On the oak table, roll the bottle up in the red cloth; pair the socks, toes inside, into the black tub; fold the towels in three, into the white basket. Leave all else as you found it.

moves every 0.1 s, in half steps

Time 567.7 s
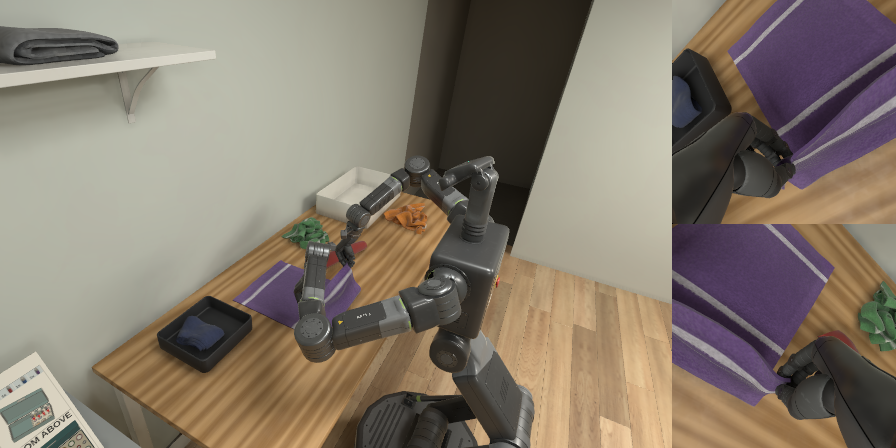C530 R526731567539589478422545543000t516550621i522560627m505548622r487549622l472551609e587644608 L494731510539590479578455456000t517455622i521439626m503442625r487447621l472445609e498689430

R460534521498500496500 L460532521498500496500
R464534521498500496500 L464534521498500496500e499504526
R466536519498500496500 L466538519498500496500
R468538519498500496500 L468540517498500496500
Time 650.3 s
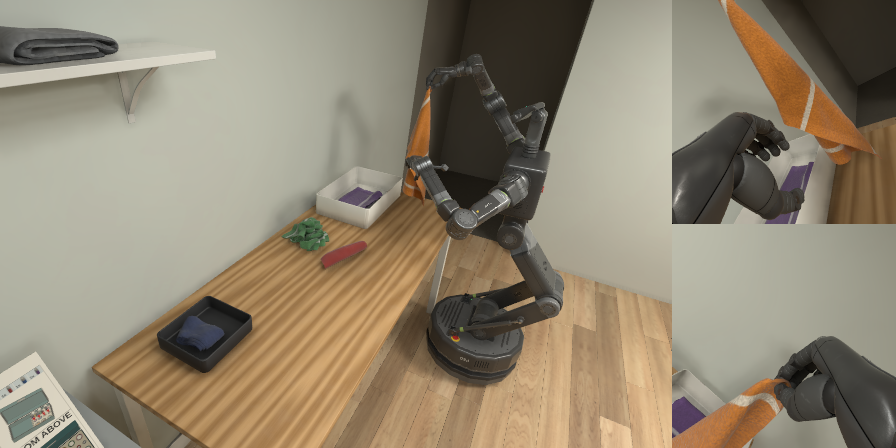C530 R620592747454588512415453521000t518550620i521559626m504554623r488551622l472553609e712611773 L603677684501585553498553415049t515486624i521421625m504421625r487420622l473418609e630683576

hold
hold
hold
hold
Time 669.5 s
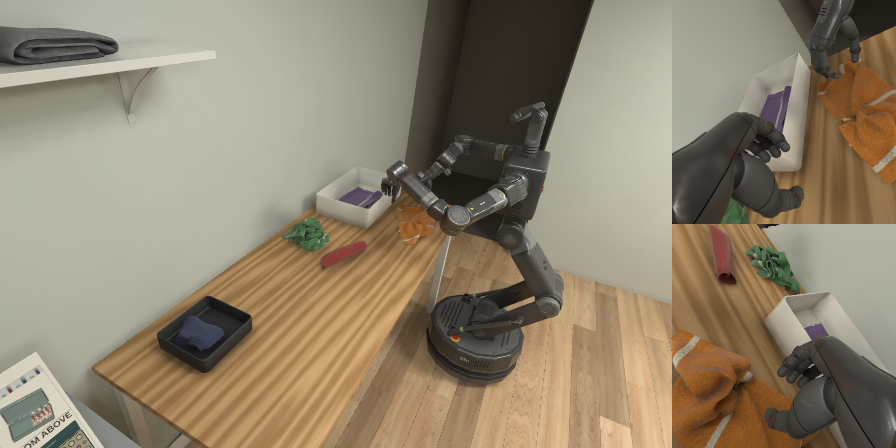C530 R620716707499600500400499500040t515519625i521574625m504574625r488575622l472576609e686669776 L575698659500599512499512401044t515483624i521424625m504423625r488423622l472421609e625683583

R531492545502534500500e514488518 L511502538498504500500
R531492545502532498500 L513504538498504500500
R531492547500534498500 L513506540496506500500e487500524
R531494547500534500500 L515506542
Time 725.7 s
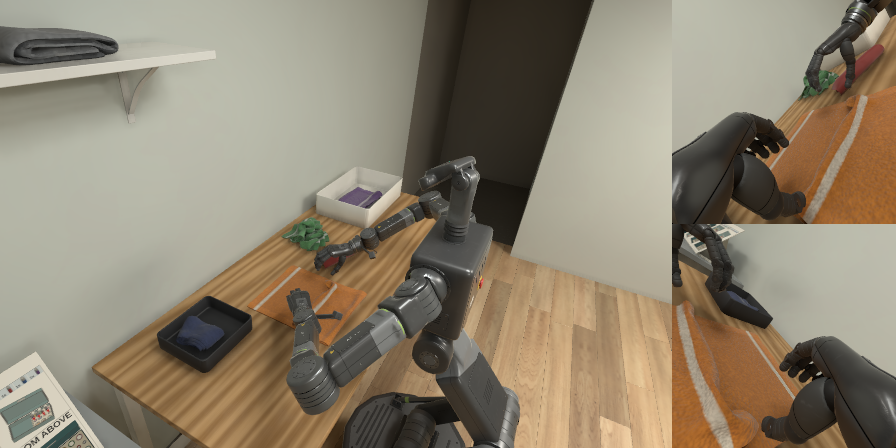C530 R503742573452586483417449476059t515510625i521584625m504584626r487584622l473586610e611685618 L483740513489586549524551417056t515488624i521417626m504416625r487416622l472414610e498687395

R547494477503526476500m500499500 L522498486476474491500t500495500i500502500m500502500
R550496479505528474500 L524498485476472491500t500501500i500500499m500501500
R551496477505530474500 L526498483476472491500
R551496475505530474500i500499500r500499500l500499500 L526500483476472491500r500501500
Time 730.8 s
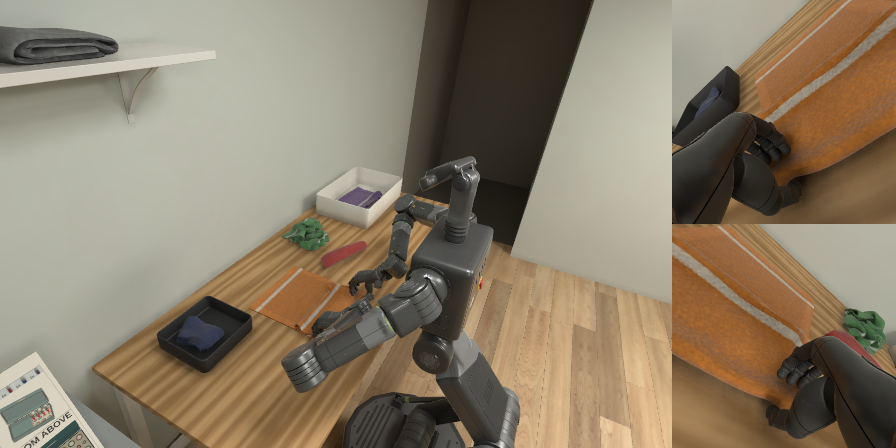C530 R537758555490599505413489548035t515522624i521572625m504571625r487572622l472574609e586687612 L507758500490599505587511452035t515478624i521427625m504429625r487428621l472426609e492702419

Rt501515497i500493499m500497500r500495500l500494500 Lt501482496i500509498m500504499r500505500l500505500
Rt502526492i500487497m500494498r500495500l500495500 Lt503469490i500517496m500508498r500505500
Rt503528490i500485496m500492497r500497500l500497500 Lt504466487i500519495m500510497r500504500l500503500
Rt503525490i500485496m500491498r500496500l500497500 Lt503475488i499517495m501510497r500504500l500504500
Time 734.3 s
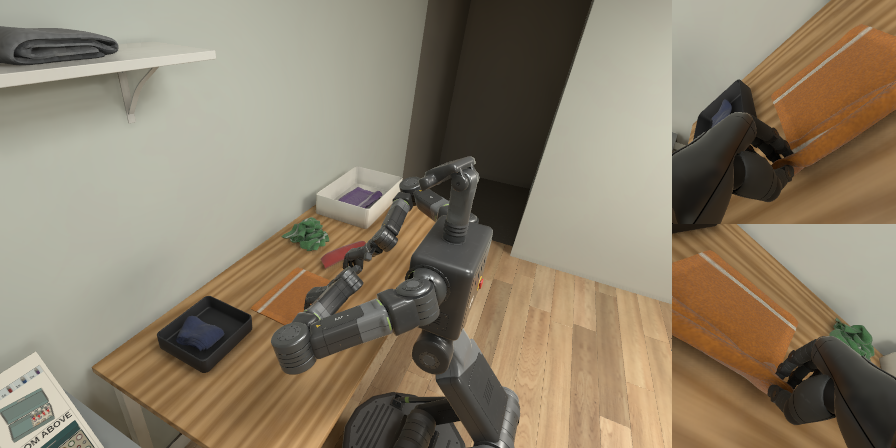C530 R528734560498600501412498548002t524544621i524562626m503559625r488554622l472556609e588669616 L497734505498600501587502451002t514457622i521439626m504441625r487447622l473445609e485687420

R455448529498500494500 L453448523498500496500i498527488m501514494
R453452531498500494500i496474489 L451452525498500496500r500501500l500501500
R451454531498500496500 L449456523498500494500
R449458533498502496500 L445460525496498494500
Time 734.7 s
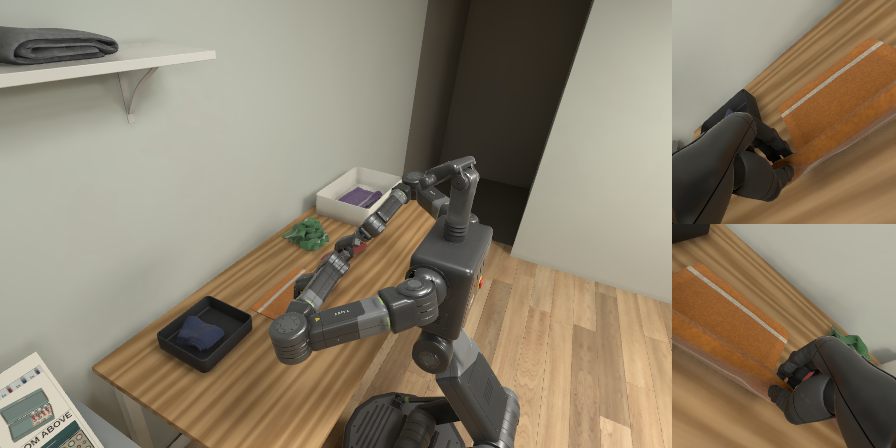C530 R518725566501600499412502548002t524544622i522562626m504558625r488554622l472556609e588662616 L488725510502600500587498451002t514457622i521439626m504441626r487448622l472446609e483681422

R445464535498502494500l500499500e494472498 L441462527496498494500
R441468537496502494500e486474492 L437468529496498494500
R439474539496500492500r500499500 L435474531496500494500
R435482541496500492500 L429482534496500494500e491484530
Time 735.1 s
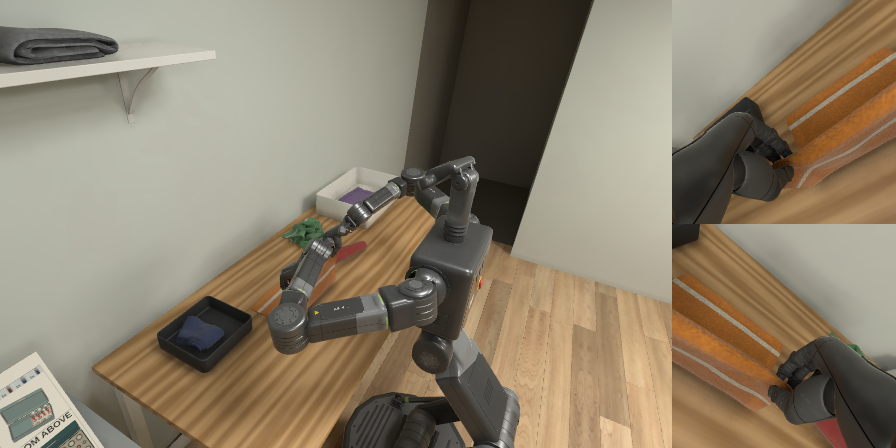C530 R507720572506600496412508548002t524543622i522562626m504558625r488553622l472555609e586658615 L476720516507600497587493451002t514457622i521439626m504441626r487448622l472446609e482677427

R429486544498502492500t498534479 L425486536494500494500e491480536
R431490544498502492500 L427492534494498492500
R439494539498502492500 L435494529494498492500
R463498527498500494500 L458496517
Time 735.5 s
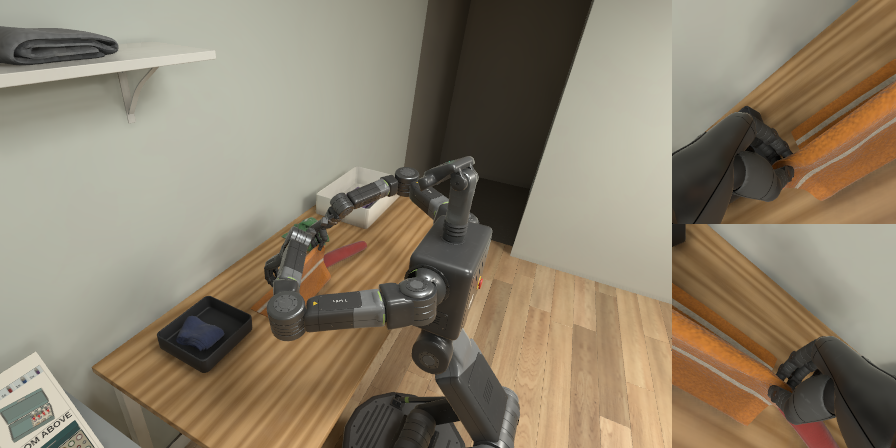C530 R494718579512599493413513548002t524543622i522562626m504558625r488553622l472555609e579657612 L463718523513599494586486452002t514457622i521439626m504441626r487448622l472446609e480674434

Li499527488
Lm501514493
L500500494
hold
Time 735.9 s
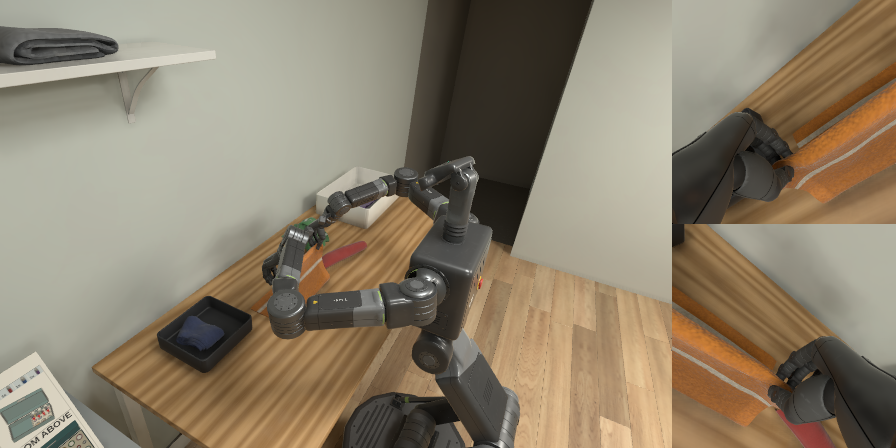C530 R493718580512599493413514547002t524543622i522562626m504558625r488553622l472555609e578657611 L463718524512599494586486452002t514457622i521439626m503441626r487448622l472446609e480674436

hold
hold
hold
hold
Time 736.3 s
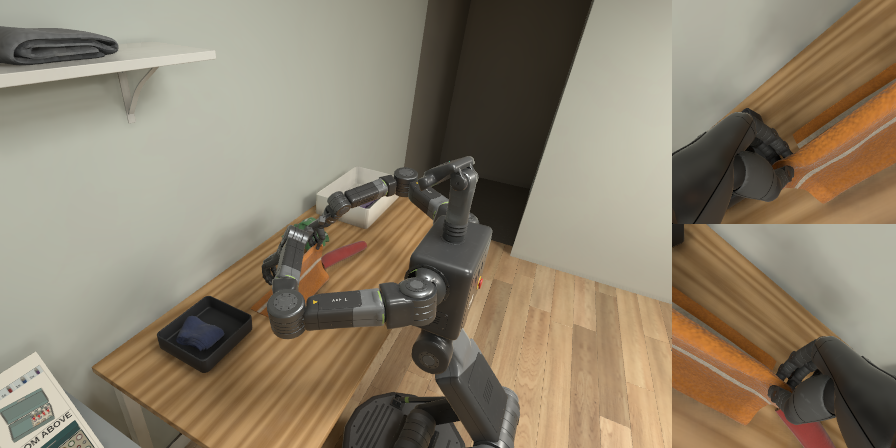C530 R493718580512599493413514547002t524543622i522562626m504558625r488553622l472555609e578657611 L462718524512599494586486452002t514457622i521439626m503441626r487448622l472446609e480674436

hold
hold
hold
hold
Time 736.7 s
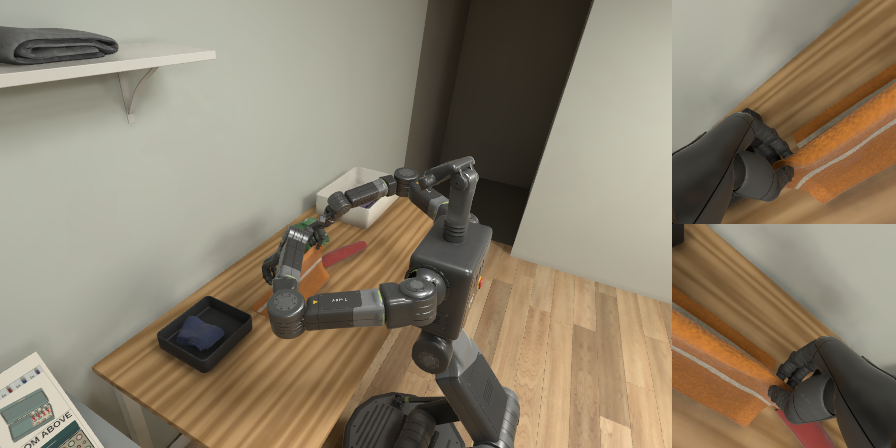C530 R493718580512599493413514547002t524543622i522562626m504558625r488553622l472555609e578657611 L462718524512599494586486452002t514457622i521439626m503441626r487448622l472446609e480674436

hold
hold
hold
hold
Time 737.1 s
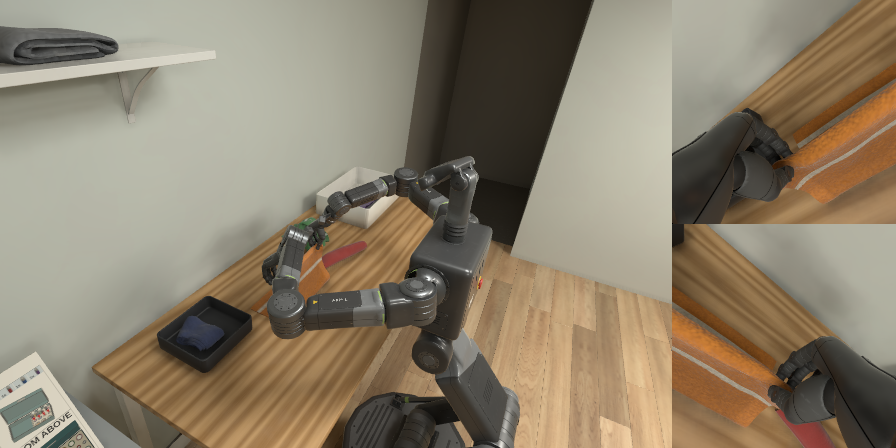C530 R493718580512599493413514547002t524543622i522562626m504558625r488553622l472555609e578657611 L462718524512599494586486452002t514457622i521439626m503441626r487448622l472446609e480674436

hold
hold
hold
hold
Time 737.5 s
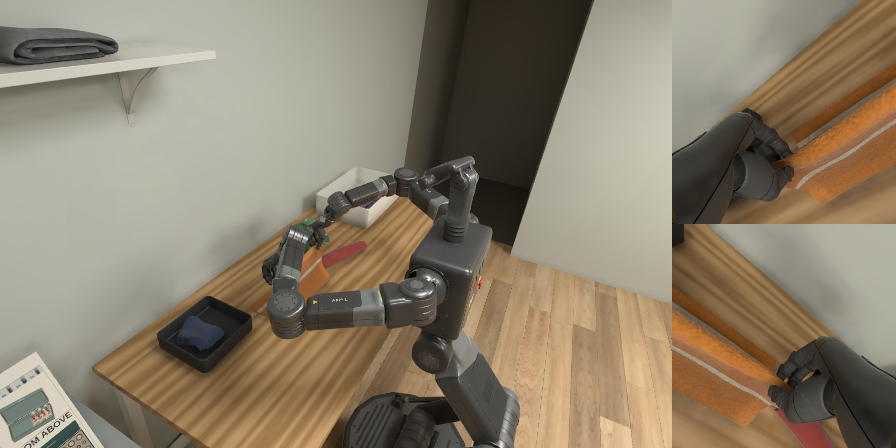C530 R493718580512599493413514547002t524543622i522562626m504558625r488553622l472555609e578657611 L462718524512599494586486452002t514457622i521439626m503441626r487448622l472446609e480674436

hold
hold
hold
hold
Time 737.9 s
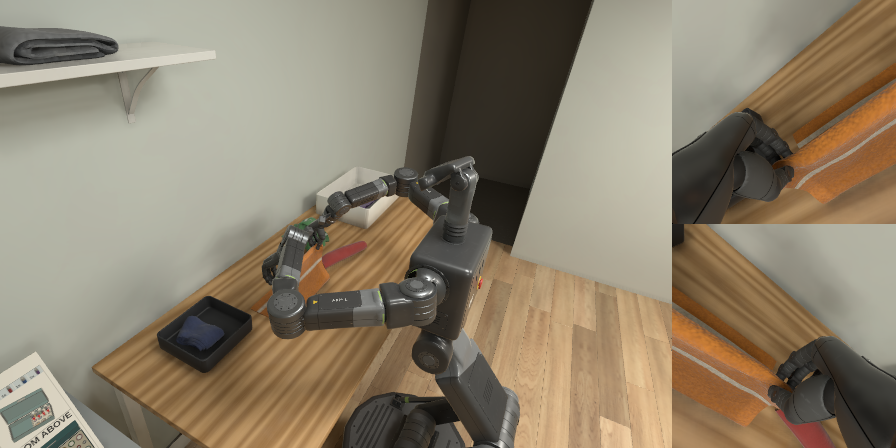C530 R493718580512599493413514547002t524543622i522562626m504558625r488553622l472555609e578657611 L462718524512599494586486452002t514457622i521439626m503441626r487448622l472446609e480674436

hold
hold
hold
hold
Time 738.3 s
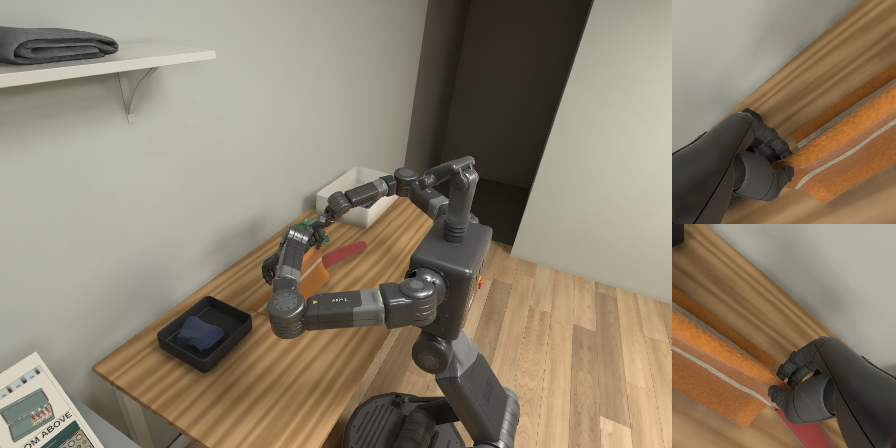C530 R493718580512599493413514547002t524543622i522562626m504558625r488553622l472555609e578657611 L462718524512599494586486452002t514457622i521439626m503441626r487448622l472446609e480674436

hold
hold
hold
hold
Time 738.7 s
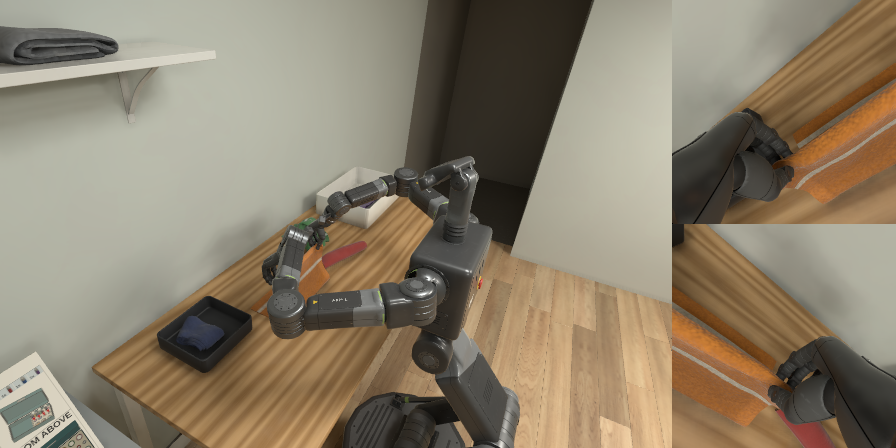C530 R493718580512599493413514547002t524543622i522562626m504558625r488553622l472555609e578657611 L462718524512599494586486452002t514457622i521439626m503441626r487448622l472446609e480674436

hold
R516502496502502502500 L512502488500500502500
R530504489 L526504481502500504500
R544504481504502504500 L539506473502498506500
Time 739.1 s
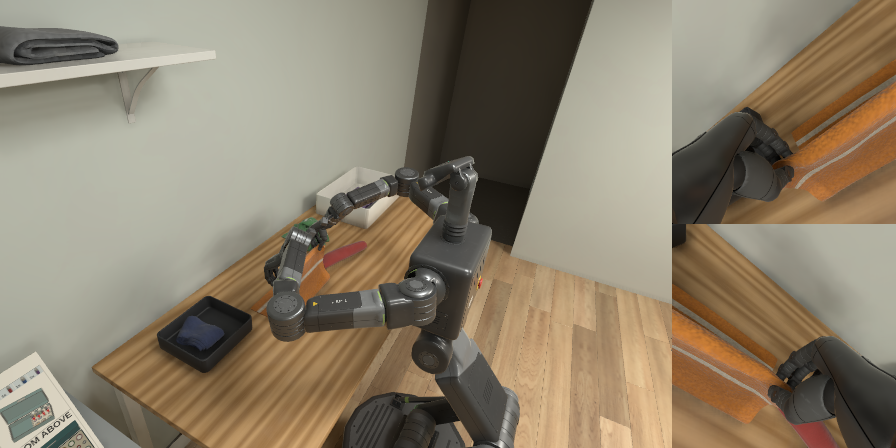C530 R496718578511599493413513547002t523543622i522562626m504558625r488553622l472555609e579657612 L465718522511599495586488451002t514457622i521439626m503441626r487448622l472446609e480675434

R551506477504502506500 L547506469502498508500
R555508475506502508500e528498513 L551508467502498508500
R557510473506500506500 L555510467502500508500
R559514471504500506500 L557514465502498506500
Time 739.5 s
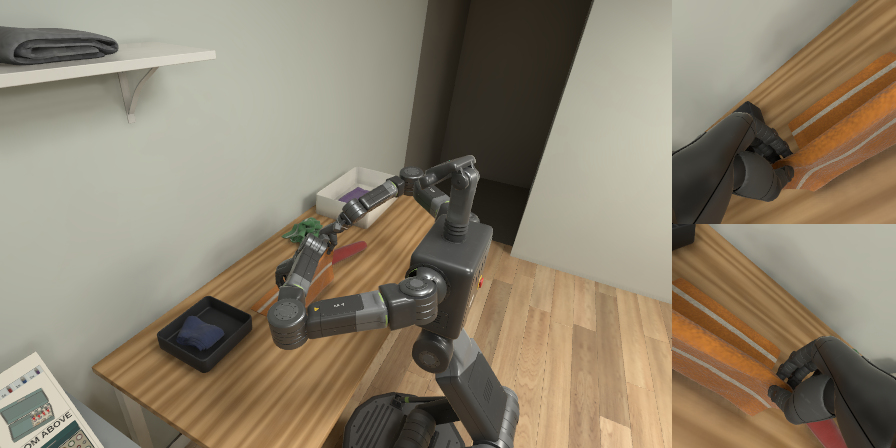C530 R506719573506600497412507548002t524544622i522562626m504558625r488553622l472555609e584657614 L475719517506600497587493451002t514457622i521439626m503441626r487448622l472446609e481676428

R561522471504502504500 L559522465502498506500
R563528469504502506500 L559528465502498506500
R563534469504502506500e512520506 L561534465502500506500
R563540469504500506500e510520506 L561538463502500506500
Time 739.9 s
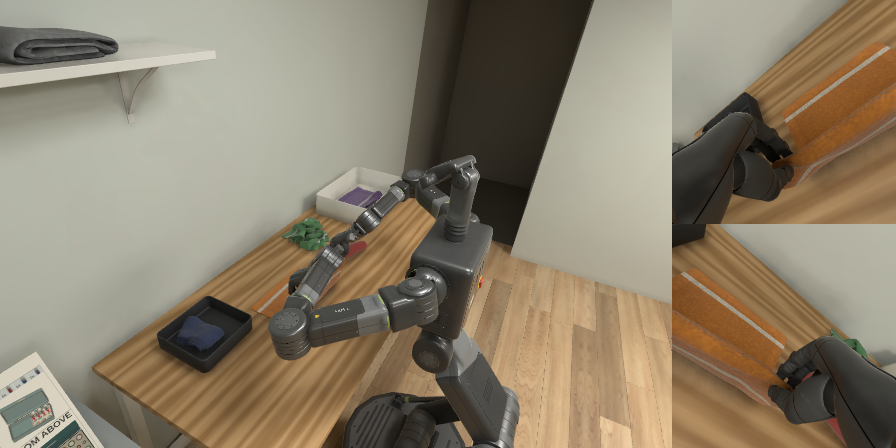C530 R517724566502600499412502548002t523544622i522562626m504558625r488553622l472555609e587660616 L486725511503600499587497451002t514457622i521439626m503441626r487448622l472446609e483679424

R561542471504500506500i497473488 L559542465502500506500e508524482
R555546471504500506500 L553546469502498508500
R551550473504502506500 L551550471502498508500
R549554475504502504500 L549554473502500506500
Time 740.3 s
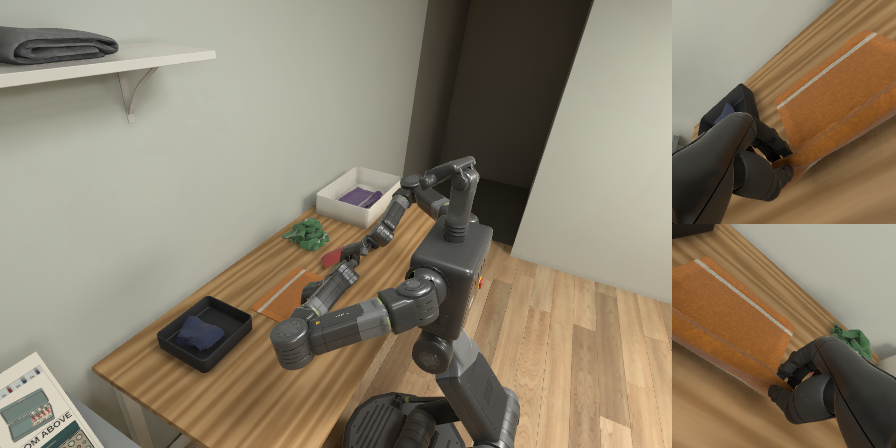C530 R526733561498600501412497548002t523544622i522562626m504558625r488553622l472555609e588666616 L496733506498600501588502452002t514457622i521439626m503441626r487448622l472446609e484685421

R545558477504500504500 L545558475504500506500
R540558479504500506500 L539558477504500506500i499528488
R536556481504500506500e492546492 L534556479504500506500
R530552485502502508500e494542492 L528550483502500508500
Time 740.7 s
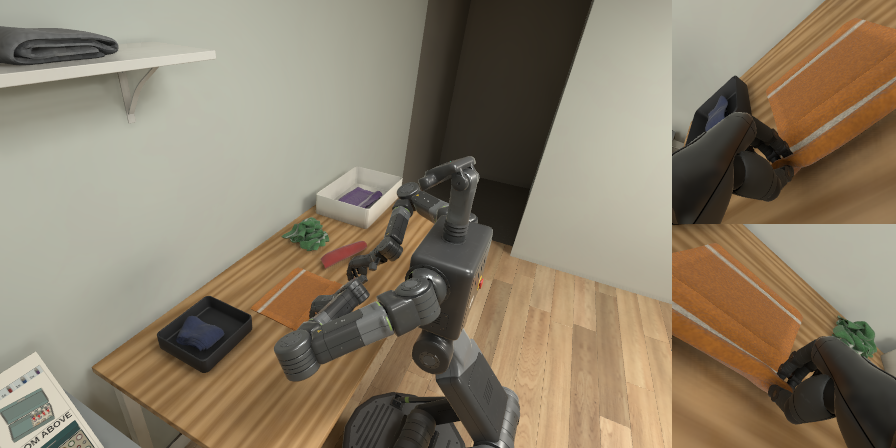C530 R533744557494600504412493548002t523544622i522562626m504558625r488553622l472555609e586675615 L503744502495600504587507451002t514457622i521439626m503441626r487448622l472446609e487692419

R524548487504500508500 L524548485502500508500t507465478r500501500l500501500
R520546490504500508500 L522546490504498508500e512528500
R518542492504500506500 L518544490504498506500
R516538492502502506500 L514538492504500506500
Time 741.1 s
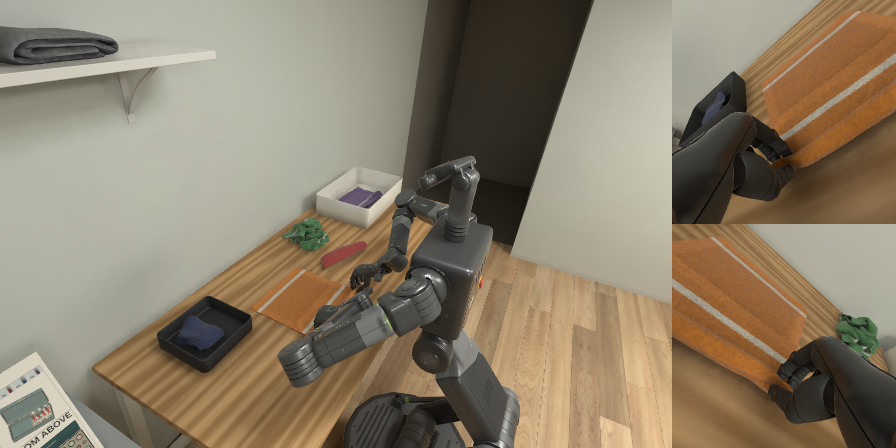C530 R536752555490599506413489548001t523544622i522562626m504558625r488553622l472555609e586682613 L506752500490599506587512452002t514457622i521439626m503441626r487449622l472447609e490698419

R514532494502502506500 L512532494502500506500
R508520496502500504500 L508518496
hold
hold
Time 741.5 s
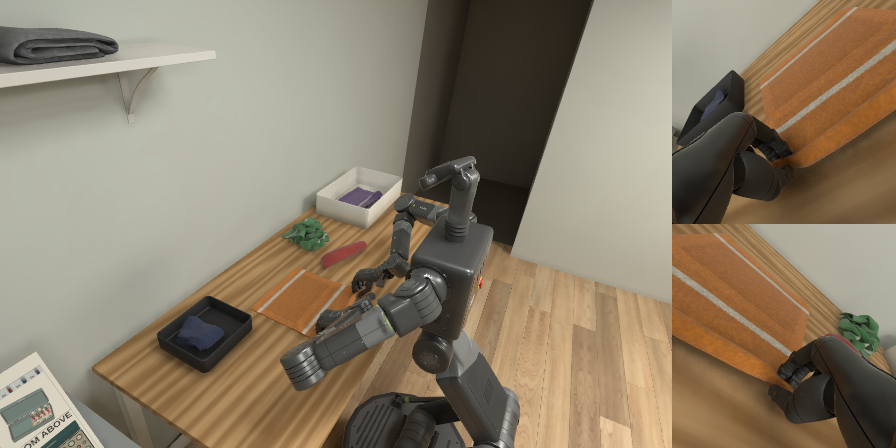C530 R537755555488599507413486548001t523544621i522563626m504558625r488553622l472555609e586686612 L507755500488599507587514452002t514457622i521439626m503441626r487449622l472447609e491701419

hold
Rt498530483i497474490m501488495 L502500498t506468482i499526489m502514494r500499500l500499500
R502498500t495515493i498483494m501494497r499504500l500504500 Lt504483493i499517494m501508497r500496500l500496500
R504498500500502498500t492497501i497494498m500500499r500507500l500507500 L504498498500500498500t502503501i500505498m501501499r500492500l499492500
R504498498t489491503i495497499m500501500 L504496498t501508502i501502499m500500499l500493500
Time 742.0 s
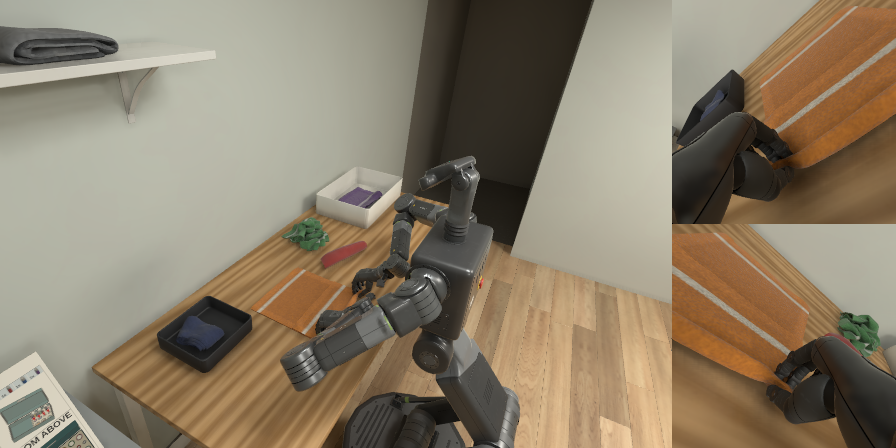C530 R538755555488599507413486548004t525542622i523562626m504559625r487556622l472558609e586686612 L507756500488599506587513452004t514458623i521439626m504441626r487446622l472444609e491701419

R504498498498500498500t488486503i497501499m500505500r500508500l500508500 L504496498498500498500t501513502i500498499m500496499r500491500l500491500
R506496496498500498500t490491501i498500499m500502500r500503500l500503500 L504498498498500498500t501508501i500501499m500499499r500497500l501497500
R506496498498500496500t493489499i498506499m500507499r500507500l500507500 L506498498498500496500t501511500i500495499m500494499r500493500l500493500
R504496498t499498500i500501500m500501500r500501500l500501500 L506496498t500502500i500498500m500498500r500498500l500498500
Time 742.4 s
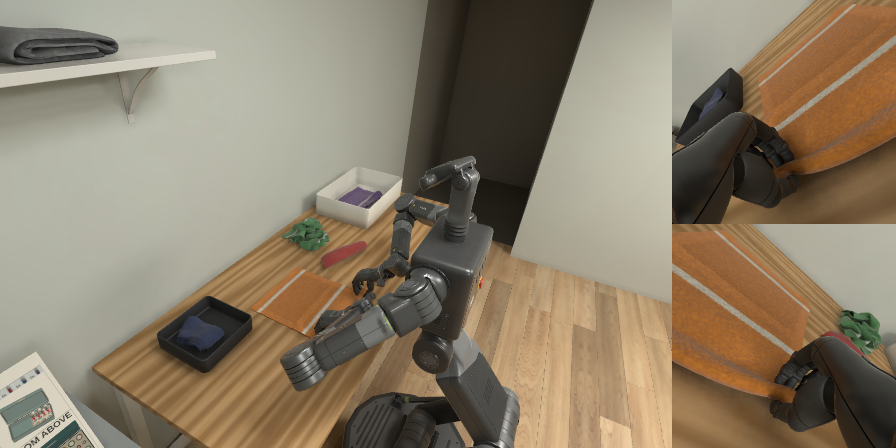C530 R539755554490599505413489548020t512528625i520562625m504563625r488563622l472565609e586686612 L508755499490599505587511452017t515471625i521438625m504438625r487438622l473436609e491701419

R504496498498500496500t503496500i501506501m500505500r500506500l500506500 L506496498498500496500t500505500i500493500m500493500r500492500l500492500
Rt504500500m500502500r500503500l500503500 L504496498t500501500i500497500m500497500r500496500l500496500
R506498496498500496500t503496500i500507500m500506500r500507500l500507500 L504496498498500496500t500505500i500493500m500493500r500493500l500493500
R506496496498500496500t501500500i500501500m500501500r500501500l500501500 L504496498498500496500t500501500i500498500m500498500r500498500l500498500
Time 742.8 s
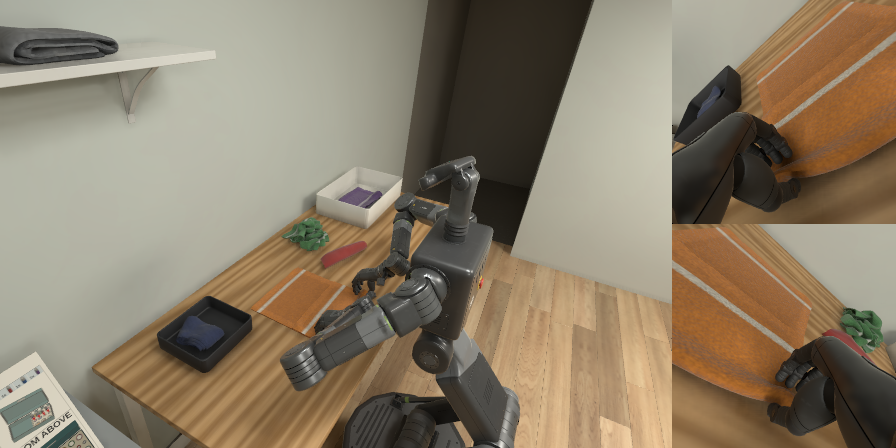C530 R539755554492600504413491548028t515525625i521568626m504568625r488568622l472570609e586686612 L509755499492600504587509452027t515475624i521432625m504432625r487431622l472429609e491700419

R506496496496500494500t500495500i500505500m500505500r500506500l500506500 L506496498498500494500t500506500i500494500m500494500r500494500l500494500
R504496498496500494500t500499500i500501500m500501500r500501500l500501500 L506496496498500494500t500502500i500498500m500498500r500498500l500498500
R504496498496500494500t500493500i500507500m500507500r500507500l500507500 L506496496496500494500t500506500i500494500m500494500r500494500l500494500
R506494498496500492500t500499500i500501500m500501500r500501500l500501500e496486502 L506494496494500492500t500502500i500498500m500498500r500498500l500498500
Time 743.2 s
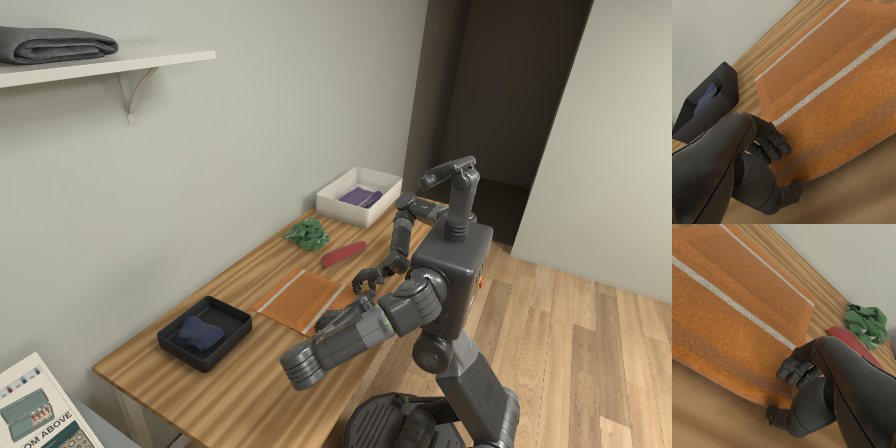C530 R540754553496600502413496549035t515522625i521572626m504572625r488573622l472575609e586685613 L510754498496600502587505452036t515479624i521427625m504427625r487427622l472425609e491700418

R508488496494500486500t500495500i500505500m500505500r500505499l500505500 L506488498492500486500t500504500i500496500m500496500r500496500l500496500
R508482496490500482500t500499500i500501500m500501500r500501499l500501500 L508482498492500482500m500498500r500499500
R506474496490500480500t500496500i500503500m500503500r500503500l500503500 L506474496490500480500t500503500m500498500r500498500
R504470498490500480500t500499500i500501500m500501500r500501500l501501500 L504470498490500480500e486468504
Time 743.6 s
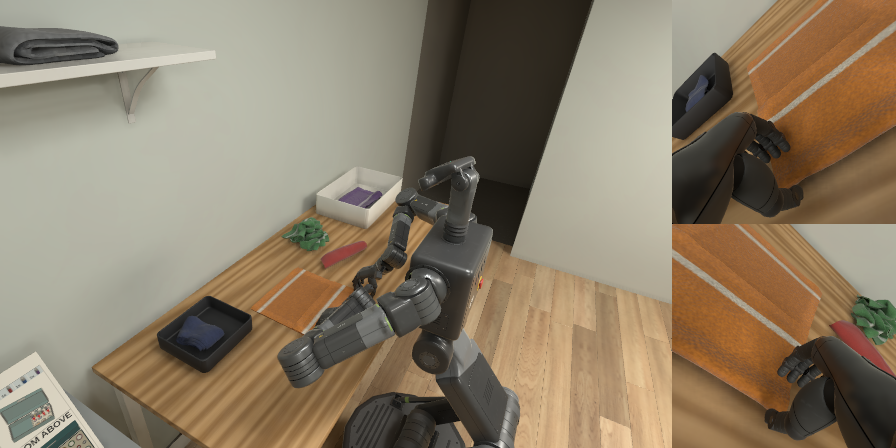C530 R542752552506600496413507549043t515518625i521576626m504576625r488576621l472578609e586680614 L512752497506600497587493452044t515483624i521424625m504423625r487423622l472421609e489697419

R498462502492500484500t500498500m500501500r500501500 L498462502492500484500e484466506
R488458506t500500499 L488458506496500490500
R476454515498500496500 L476454511
R468452519498500496500 L466452517498500498500t500499500r500501500
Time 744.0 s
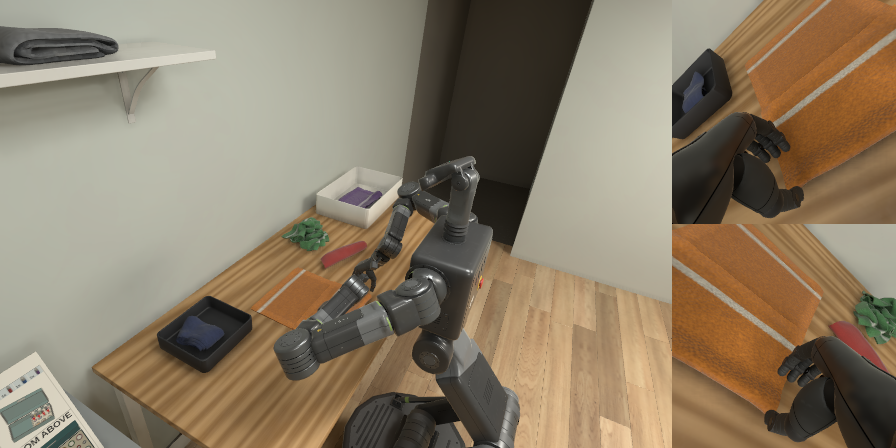C530 R541744553514599492414516548045t515517624i521576626m504576625r488577621l473579609e587674615 L510744498514599493586484452045t515483624i521423625m504423625r487423622l472421609e487691420

R463458523e504458506 L460458521498500498500
R459468523t500500501r500499500l500499500 L459468523t500498500l500501500
R453480527 L453480525t500499500i500501500m500501500
R447488529502500502500i500499500 L447488529502500502500i499500500m501500500
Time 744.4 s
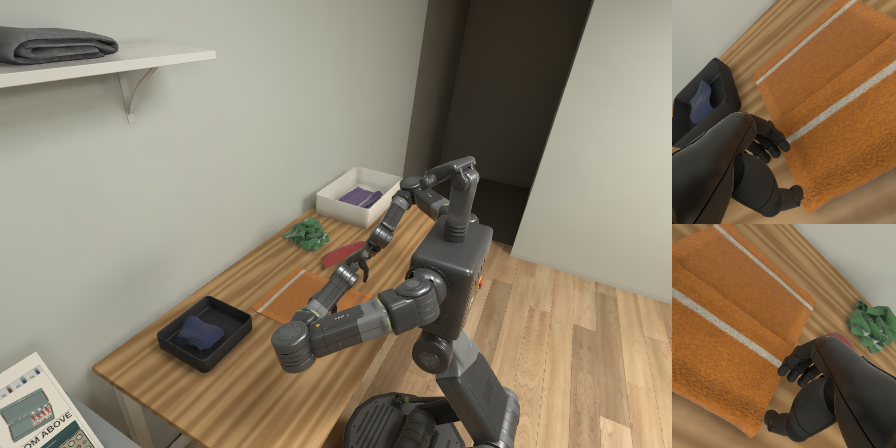C530 R533738558515598492414517548045t515517624i521576626m504576625r488577621l473579609e587667616 L502738502515598492586483452044t515482624i521423625m504423625r487423622l472421609e485687421

R439492535502500504500t500501500m500499500 L437492533502500504500i500501500m500501500
R431492540502500506500t500502500i500498500 L431494536502500506500i500499500m500499500r500501500e492486514
R429494540502500506500t500501500i500499500 L429494538502500506500t500495499i500502500m500501500
R431496538504500508500t500501500m500499500r500499500l500499500e484490494 L431496538504500506500t500499500i500501500m500502500l500501500
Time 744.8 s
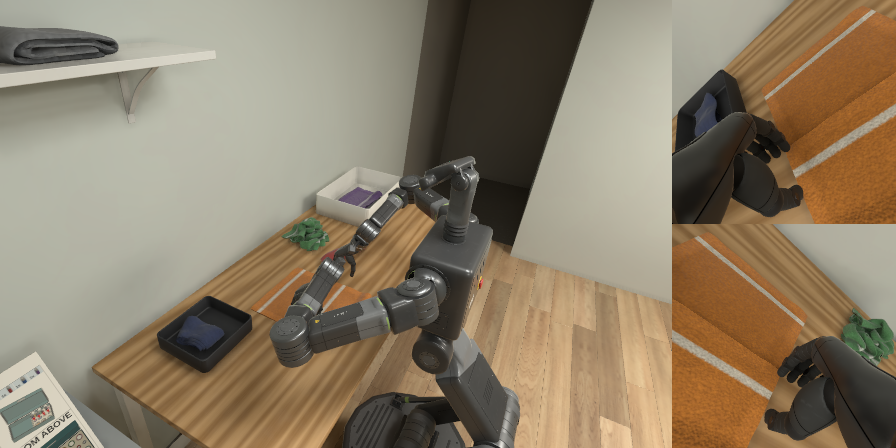C530 R520737565513599493414515548042t515518625i521575626m504576625r488576621l473578609e586667615 L489737509512599493587485452043t515481624i521424625m504423625r487424622l472422609e484684424

R441496533e484496492 L439496533504500506500t501495499i500503500m500502500
R453496527504500506500e486494494 L451496525504500506500t500502500i500501500
R472496517e492500496 L472496515
Li500499500
